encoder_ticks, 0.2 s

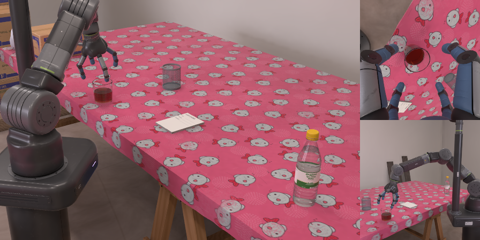R joints -68 43 40 76 144 -54 -106, -2 652 145, 3 31 -95, 78 59 22, 119, tips 0 -68 147, 69 0 147, 0 68 146, -69 0 147. Camera 593 -1126 770, -14 90 -41, 99 15 1
1275,2532,2498,2917,3681,1431,847,119,0,-68,147,69,0,147,0,68,146,-69,0,147

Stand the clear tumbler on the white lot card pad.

1267,2571,2482,2916,3655,1467,859,109,0,-62,147,64,0,147,0,63,146,-64,0,147
